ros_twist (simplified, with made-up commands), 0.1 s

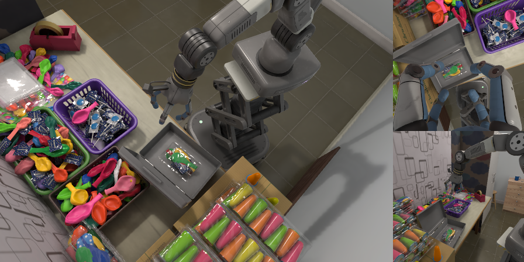R 106 -490 351, 5 -33 -94, -65 70 -28, 61, tips 0 -40 122, 34 0 122, 0 34 122, -34 0 122. Camera 426 -649 1029, -31 28 -91, 46 88 11

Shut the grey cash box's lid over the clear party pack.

twist: {linear: {x: 0.139, y: -0.103, z: -0.092}, angular: {x: -0.30, y: 0.12, z: 0.58}}
gripper: {position: 0.072}
thumb: {thumb_x: 0.000, thumb_y: 0.000, thumb_z: 0.000}
index: {index_x: 0.000, index_y: 0.000, index_z: 0.000}
middle: {middle_x: 0.000, middle_y: 0.000, middle_z: 0.000}
ring: {ring_x: 0.000, ring_y: 0.000, ring_z: 0.000}
